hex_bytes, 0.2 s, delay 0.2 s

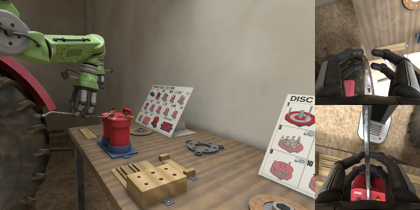R -280 132 672, -16 97 -18, -73 0 68, 6, tips 19 -11 146, 18 11 146, -18 11 145, -18 -11 146. L -366 78 1183, 0 100 -1, 33 0 -94, 15, tips 19 15 131, 18 -16 131, -18 -15 131, -18 16 131. Base. Camera 1109, 0 14 99, 100 -2 0

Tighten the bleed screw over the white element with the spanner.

7EA7F781C8057D47E7FFF8008008008008008008008008008008008007FB8027FC800800800E14800800800800800800800800800800800800800800800
